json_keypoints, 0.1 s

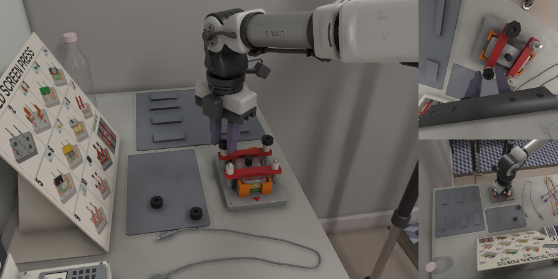R 650 85 831, 0 0 -100, -79 61 0, 30. Base. Camera 619 706 1268, 8 -82 -57, -100 -10 0
{"arm": {"points": [650.0, 84.7, 951.1, 670.1, 70.0, 831.1, 630.4, 100.3, 831.1]}, "base": [0.0, 0.0, 0.000]}

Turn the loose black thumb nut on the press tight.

{"arm": {"points": [649.8, 84.7, 950.5, 671.2, 71.9, 830.5, 628.6, 98.1, 830.5]}, "base": [-0.1, 0.1, 0.000]}
